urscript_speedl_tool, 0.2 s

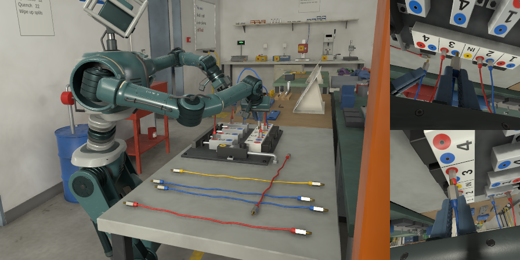R 255 318 1356, 25 74 62, -93 1 36, 10. L 163 270 1475, 52 83 -20, 35 1 94, 10. Base. Camera 469, -1 26 97, 100 3 0

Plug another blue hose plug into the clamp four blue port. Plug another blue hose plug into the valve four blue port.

speedl(in_tool([0.082, -0.001, 0.087, 0.00, 0.00, 0.00]), a=5) # right
rq_move(254) # right
speedl(in_tool([0.130, -0.002, 0.191, -0.02, -0.01, 0.01]), a=5) # left
rq_move(255) # left
set_base([0.000, 0.000, 0.00])
